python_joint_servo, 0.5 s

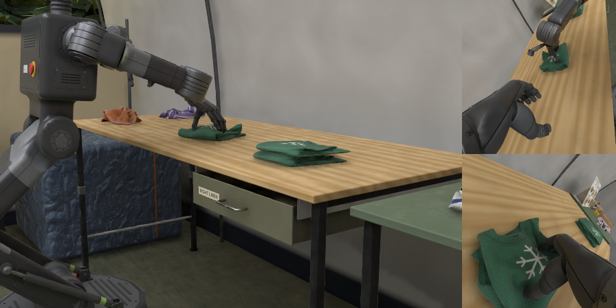R joints 73 14 -80 90 36 -115 120, 515 -72 803, 1 -1 -100, 58 -82 1, 94, tips 15 -8 123, 21 96 127, 3 107 125, -12 107 122, -28 104 102. L joints 67 76 -47 124 95 -70 -2, 403 258 968, 0 -1 -100, -67 74 0, 60, tips 15 -10 124, 21 -84 126, 4 -84 125, -12 -84 121, -27 -87 109. Torso joints 232. Base. Camera -466 -1696 1062, 54 82 -18, 83 -55 0
right.servo_j([1.270, 0.237, -1.402, 1.569, 0.625, -2.013, 2.096])
right.gripper.move(0.094)
right.move_thumb(0.015, -0.008, 0.123)
right.move_index(0.021, 0.096, 0.127)
right.move_middle(0.003, 0.107, 0.125)
right.move_ring(-0.012, 0.107, 0.122)
right.move_little(-0.028, 0.104, 0.102)
left.servo_j([1.178, 1.329, -0.817, 2.159, 1.658, -1.215, -0.036])
left.gripper.move(0.060)
left.move_thumb(0.015, -0.010, 0.124)
left.move_index(0.021, -0.084, 0.126)
left.move_middle(0.004, -0.084, 0.125)
left.move_ring(-0.012, -0.084, 0.121)
left.move_little(-0.027, -0.087, 0.109)
torso.move(0.232)
base.move(0.000, 0.000, 0.000)

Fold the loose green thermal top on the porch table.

right.servo_j([1.327, 0.252, -1.423, 1.602, 0.691, -2.016, 2.100])
right.gripper.move(0.095)
right.move_thumb(0.016, -0.007, 0.123)
right.move_index(0.021, 0.099, 0.126)
right.move_middle(0.003, 0.107, 0.126)
right.move_ring(-0.013, 0.107, 0.122)
right.move_little(-0.028, 0.105, 0.102)
left.servo_j([1.179, 1.330, -0.816, 2.160, 1.660, -1.216, -0.036])
left.move_index(0.021, -0.085, 0.126)
